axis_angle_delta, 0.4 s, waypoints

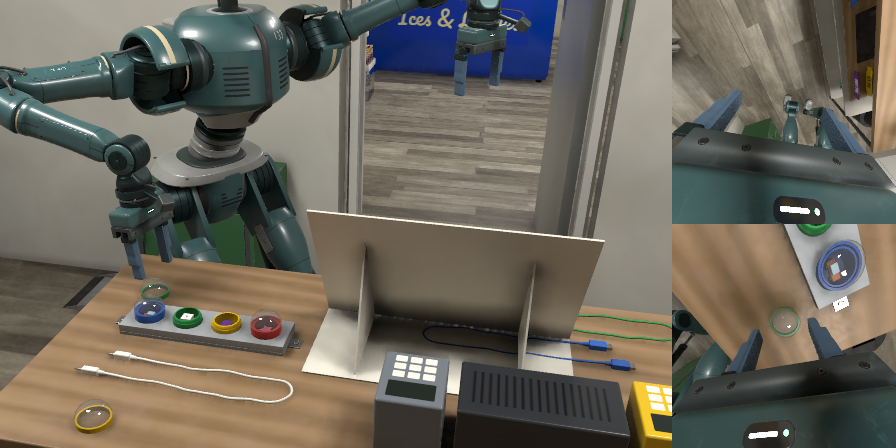R 312 -402 845, 14 4 -99, 33 -94 1, 64. L 500 290 1095, 0 0 -100, 0 -100 0, 110. Base. Camera 1387 -964 1492, -65 62 -43, 69 73 1

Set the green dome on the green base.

right position: -0.3 -0.1 -4.6; rotation: 0.50 0.85 0.18 0.2
left position: 0.0 0.0 0.0
base: 0.0 0.0 0.0
